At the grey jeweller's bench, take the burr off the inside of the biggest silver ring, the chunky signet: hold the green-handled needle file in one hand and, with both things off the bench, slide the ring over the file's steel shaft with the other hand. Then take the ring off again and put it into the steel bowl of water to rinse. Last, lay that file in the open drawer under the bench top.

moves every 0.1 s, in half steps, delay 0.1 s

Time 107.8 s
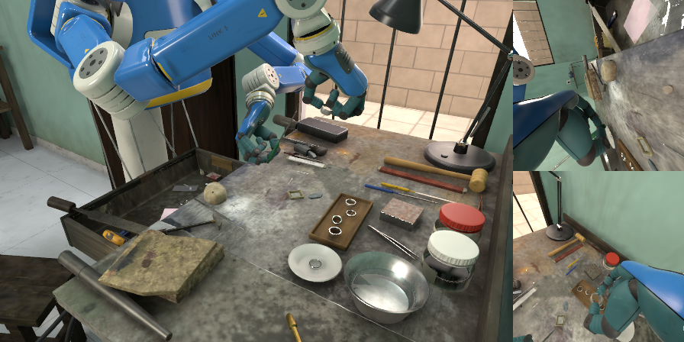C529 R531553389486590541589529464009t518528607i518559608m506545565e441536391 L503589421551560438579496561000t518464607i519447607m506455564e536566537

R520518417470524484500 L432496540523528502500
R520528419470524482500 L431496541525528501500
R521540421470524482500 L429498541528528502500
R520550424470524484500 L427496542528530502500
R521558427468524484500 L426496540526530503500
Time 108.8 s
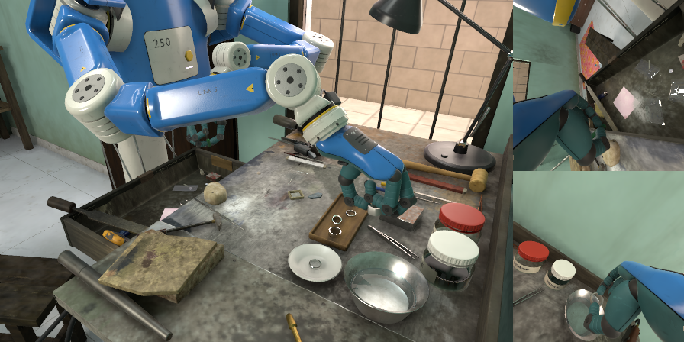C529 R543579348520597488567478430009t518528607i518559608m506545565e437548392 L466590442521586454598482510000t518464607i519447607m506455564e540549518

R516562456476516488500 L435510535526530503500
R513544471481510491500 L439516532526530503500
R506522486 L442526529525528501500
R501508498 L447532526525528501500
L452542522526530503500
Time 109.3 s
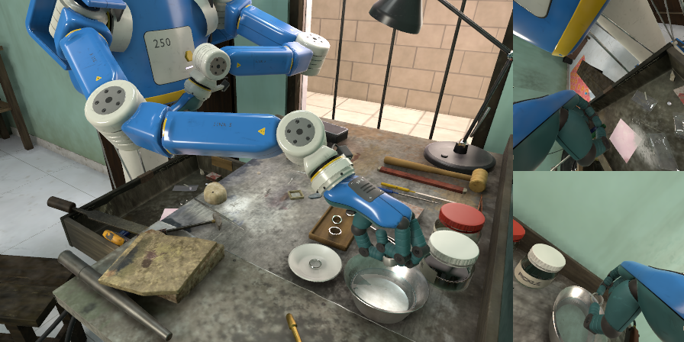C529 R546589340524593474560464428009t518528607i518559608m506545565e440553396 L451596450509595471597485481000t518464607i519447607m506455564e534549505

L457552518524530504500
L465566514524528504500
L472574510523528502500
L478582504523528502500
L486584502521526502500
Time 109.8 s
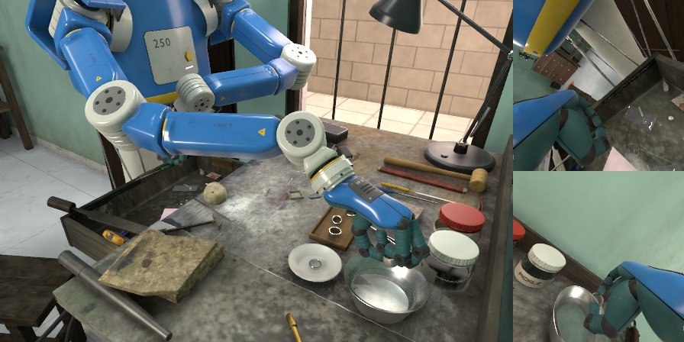C529 R546590340524593474560464428009t518528607i518559608m506545565e440553396 L442614453502600491589494454000t518464607i519447607m506455564e522557496

L490570501518520503500
L494550500511516503500
L496524501504508501500
L499508502
hold
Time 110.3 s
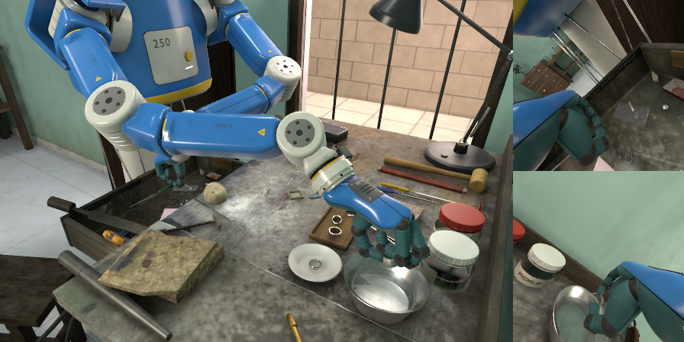C529 R546590340524593474560464428009t518528607i518559608m506545565e440553396 L440625453499600500583500444000t518464607i519447607m506455564e515563493

hold
hold
hold
R504520499
R507542496
R507550496
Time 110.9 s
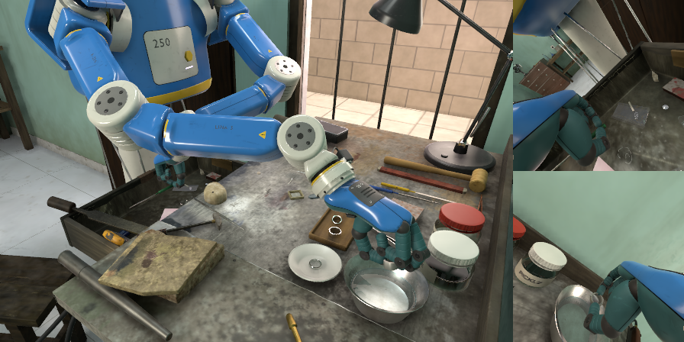C529 R547594339524593474560464428009t518528607i518559608m506545565e442554398 L440625453500600500583500444000t518464607i519447607m506455564e515563493

R505542496
R501536498
R501530502
R499518502t500503499
hold
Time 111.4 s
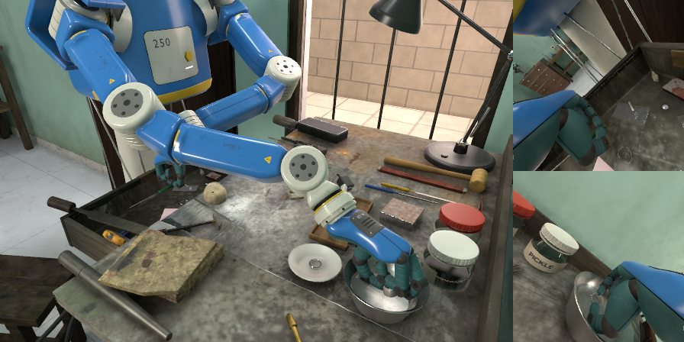C529 R548603338524593474560464428009t518528607i518559608m506545565e445555402 L440625453500600500583500444000t518464607i519447607m506455564e515562493

hold
hold
hold
hold
hold
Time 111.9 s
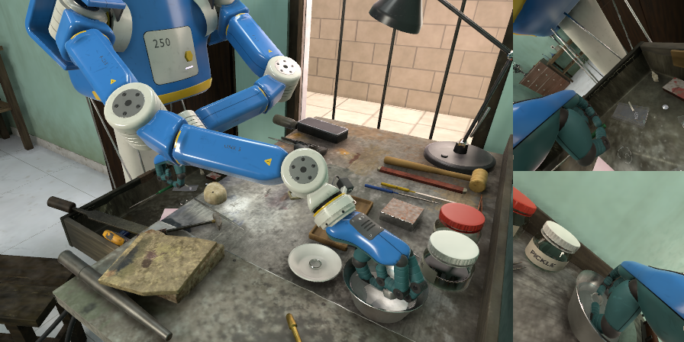C529 R548604338524593474560465428009t518529607i518560609m506545565e445555402 L440625453500600500583500444000t518464607i519447607m506455564e515562493

hold
hold
Rm500500501
Rt500501499i500500499m500499504
Rt499499499i499505499m500499508
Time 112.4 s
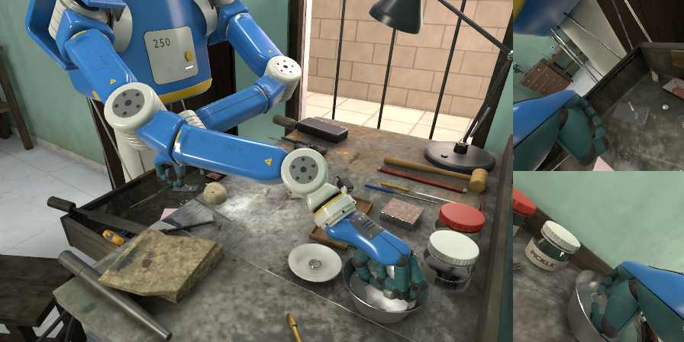C529 R548604338524593474560465428009t518529607i518560609m506544566e445555402 L440625453500600500583500444000t518464607i519447607m506455564e515563493

Rt499498500i499507499m500499508
Ri499506499m500500506
Rt500498500m500500502
R499486504m500500501
R497470505e492490488
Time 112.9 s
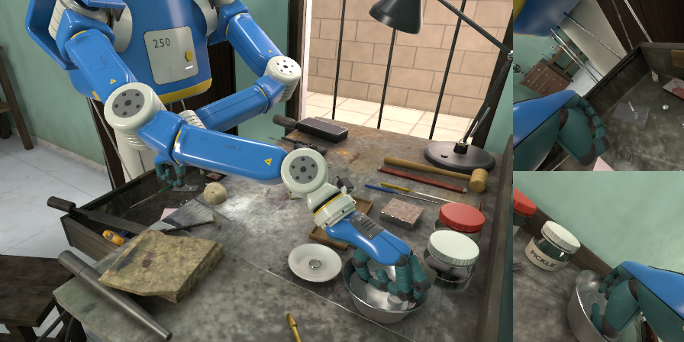C529 R548603338524593474560464428014t517526607i517567607m506543574e445555401 L440625453500600500583500444000t518464607i519447607m506455564e515563493

R495456506e488486481 L501506502503500497500
R495448506t500501500i500499501 L501522502509500493500
R493438510 L498534501512500492500
R485422515i500499500 L498536501510500493500
R468418528t498488502i498512501 L499534502507500494500
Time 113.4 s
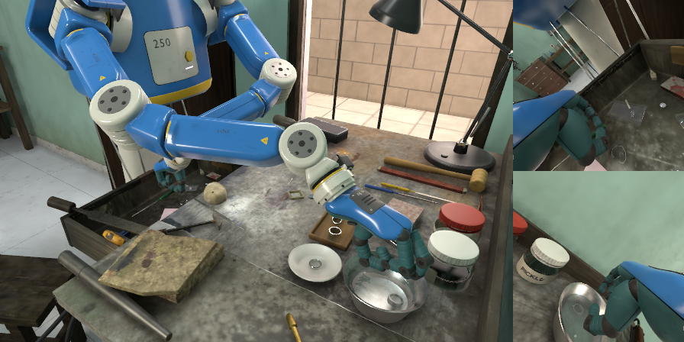C529 R546587341525593474560464428014t517527607i517567608m506543574e440552396 L440633453505600508583500444000t518464607i519447607m506455564e510564491

R450426543500502500500t498487503i498513502 L499528502
R434444554 L501518502
R427456558 L501508502
R431468555t500498500e431506478
R445476547
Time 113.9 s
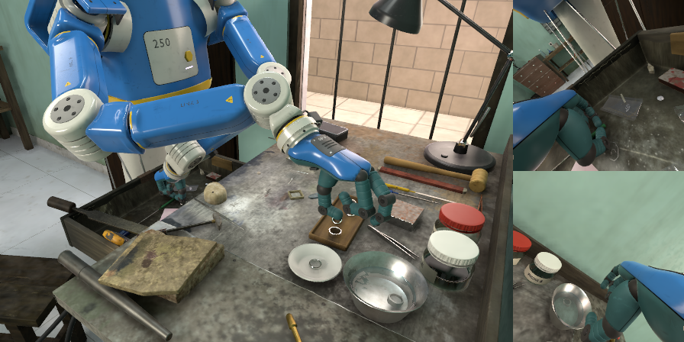C529 R531576352525593473559463428033t515514609i515580610m506543574e422555389 L440636453505600508583500444000t518464607i519447607m506455564e508566491

R463482531
hold
hold
hold
hold
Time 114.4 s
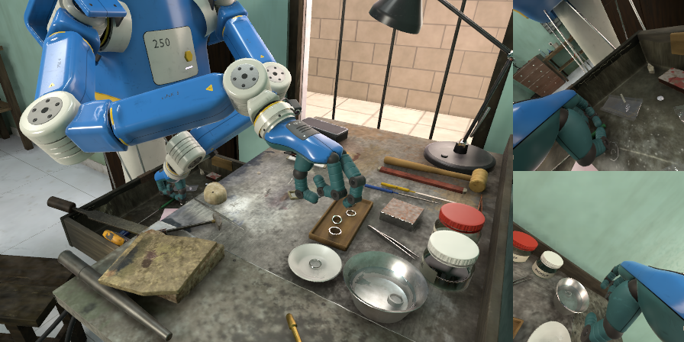C529 R526574356524593473559464428033t515513609i515580610m506543574e417555388 L441636453505600508583500444000t518464607i519447607m506455564e508566491

R499496504
hold
L501498502502500499500t500498499i500502499
Lt500499500i500501500
Lt500502500i500498500
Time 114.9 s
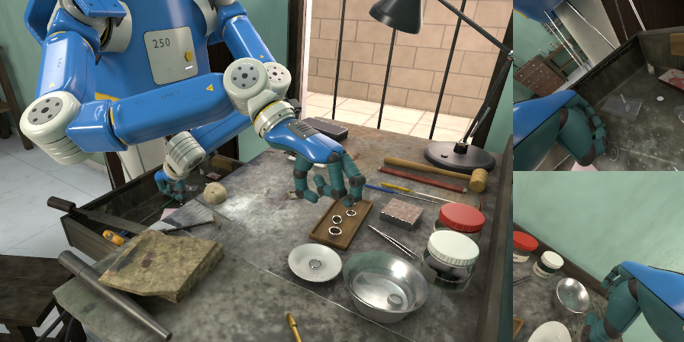C529 R526574356524593473559464428033t515513609i515580610m506543574e417555388 L441636453506599509583500444000t518464607i519447608m506455564e508566491

Lt500505502i500495500
Lt500507501i499491500m500501502
L499498502t500503500i499493500m500501505
Lm500501507
Lm500500506
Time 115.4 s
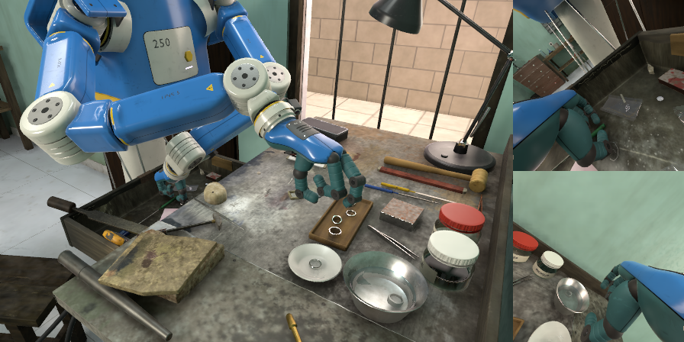C529 R526574356524593474559464428033t515513609i515580610m506543574e417555388 L441636453506599509583500444006t518469607i518438607m506456569e508566491

L499490502t500499499m500500505
L501474502
L501456502498500501500e517476493
L501440502496500501500
L499420502495500504500m500500501
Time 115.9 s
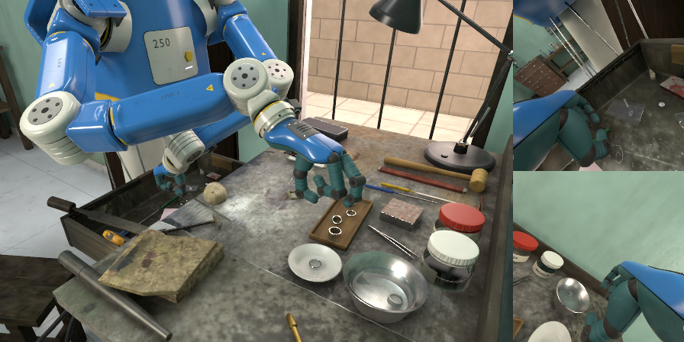C529 R526574356524593474559464428033t515513609i515580610m506543574e417555388 L440629453505600508583500444006t518468606i518438607m506456574e511562490

L501400502493500504500
L501388502493500506500t498512501i498488500
L501386504493500506500t498513501i498487500
L499398504493500504500e526456495
L499414502495502504500
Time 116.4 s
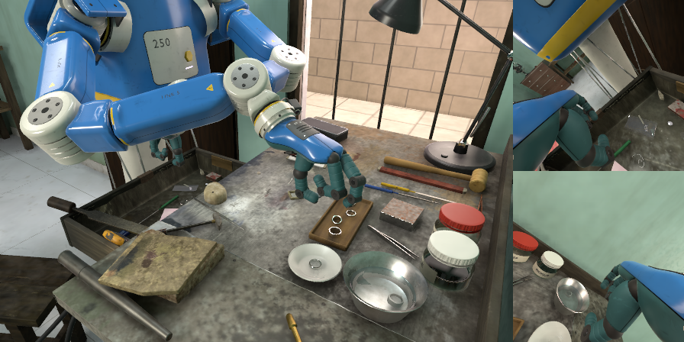C529 R526574356524593474559464428033t515513609i515580610m506543574e417555388 L440603453501600501583500445023t516480607i516426608m506457574e519552490

L501442502497502503500t500502499
L499472502
hold
hold
L501498502
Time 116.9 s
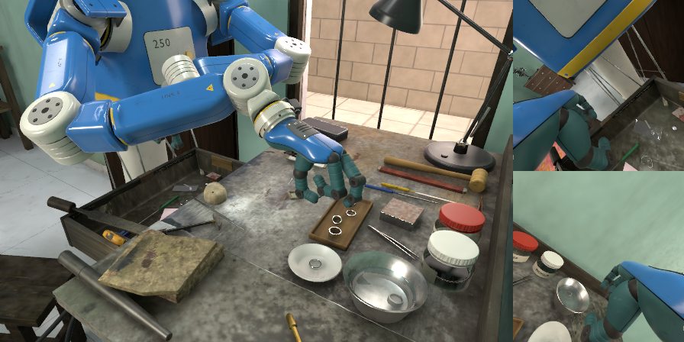C529 R526574356524593474559464428033t515513609i515580610m506543574e417555388 L440595453500600500583500444025t516481606i516425608m506457574e520549489

hold
hold
hold
L501498504
hold
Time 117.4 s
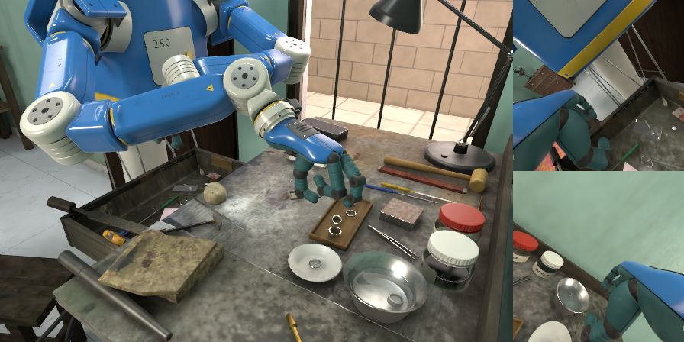C529 R526574356524593473559464428033t515513609i515580610m506543574e417555388 L440595453500600500583500444025t516481606i516425608m506457574e520549489

hold
hold
hold
hold
hold
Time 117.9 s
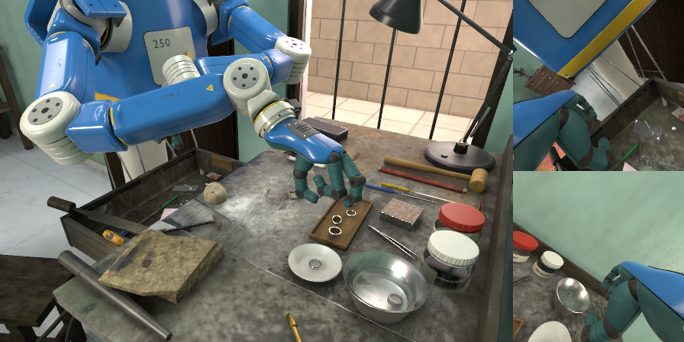C529 R526574356524593474559464428033t515513609i515580610m506543574e417555388 L441595453500600500583500444025t516481606i516425608m506457574e520549489

hold
hold
hold
hold
hold
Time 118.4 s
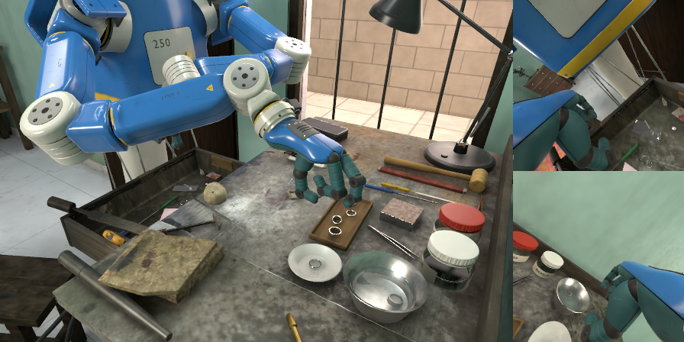C529 R526574356524593474559464428033t515513609i515580610m506543574e417555388 L441595453500600500583500444025t516481606i516425608m506457574e520549489

hold
hold
hold
hold
hold
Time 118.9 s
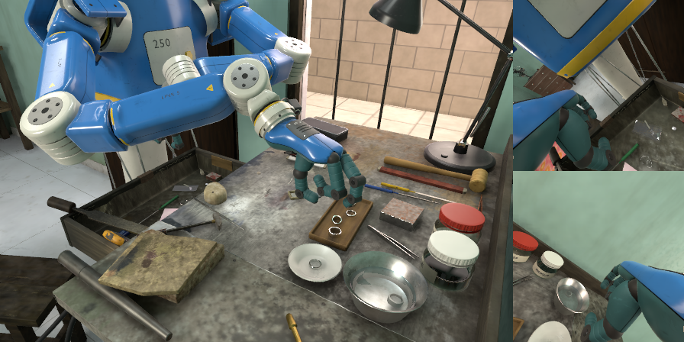C529 R526574356524593474559464428033t515513609i515580610m506543574e417555388 L441595453500600500583500444025t516481606i516425608m506457574e520549489

done
